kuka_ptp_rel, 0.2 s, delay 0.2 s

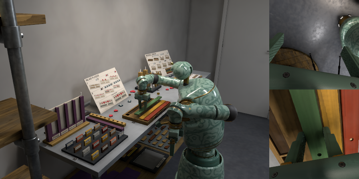R joints 116 7 -79 95 -124 125 151, 475 35 73, -6 1 -100, -96 26 6, 34. L joints 87 148 -60 119 154 -116 17, 176 562 123, 0 0 -100, 0 -100 0, 110. Torso joints 128. Base. Camera 77 1639 839, 26 -90 -35, -96 -28 0

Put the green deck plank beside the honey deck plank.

R: PTP_REL {A1 -0.08, A2 0.00, A3 -0.03, A4 0.07, A5 -0.04, A6 -0.06, A7 0.08}
R: GRIP(24.3)
